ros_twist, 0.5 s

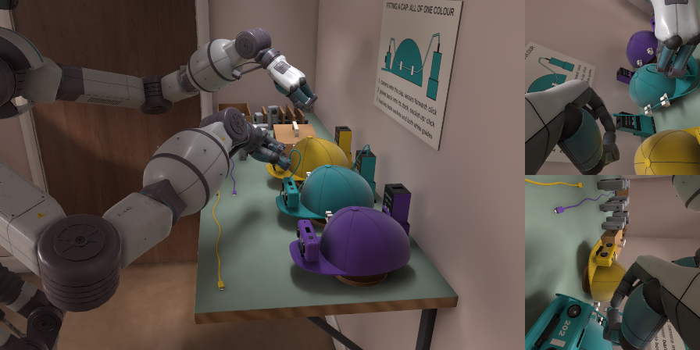R 842 29 144, 83 3 -55, -1 100 5, 0, tips 25 44 134, 27 70 135, 9 56 79. L 916 183 244, 55 10 -83, -38 92 -14, 0, tips 23 -50 133, 28 -66 135, 9 -55 86. Base. Camera 669 -1065 573, 9 92 -39, 100 -9 0

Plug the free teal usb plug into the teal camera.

right_twist: {linear: {x: -0.005, y: -0.022, z: -0.006}, angular: {x: 0.00, y: 0.00, z: 0.00}}
right_gripper: {position: 0.000}
right_thumb: {thumb_x: 0.000, thumb_y: -0.004, thumb_z: 0.001}
right_index: {index_x: 0.000, index_y: 0.004, index_z: 0.002}
right_middle: {middle_x: 0.000, middle_y: 0.000, middle_z: 0.000}
left_twist: {linear: {x: 0.000, y: 0.000, z: 0.000}, angular: {x: 0.00, y: 0.00, z: 0.00}}
left_gripper: {position: 0.000}
left_thumb: {thumb_x: 0.000, thumb_y: 0.000, thumb_z: 0.000}
left_index: {index_x: 0.000, index_y: 0.000, index_z: 0.000}
left_middle: {middle_x: 0.000, middle_y: 0.000, middle_z: 0.000}
cmd_vel: {linear: {x: 0.000, y: 0.000}, angular: {z: 0.000}}
